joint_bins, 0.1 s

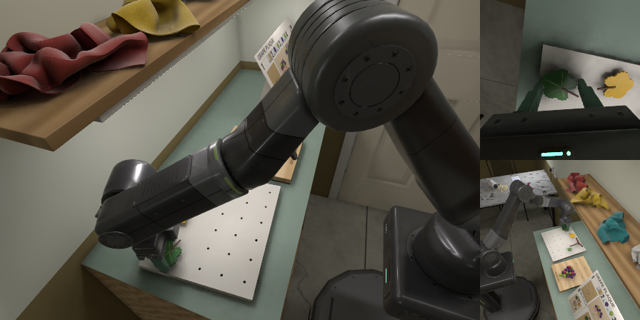R joints -25 55 63 0 62 4, 647 207 40, 0 0 -100, 36 -93 0, 61. Torso joints 472. Base. Camera 356 394 583, 31 -66 -69, -93 -37 -6

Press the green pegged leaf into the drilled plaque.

128 127 128 128 129 128 119 128 128 128 128
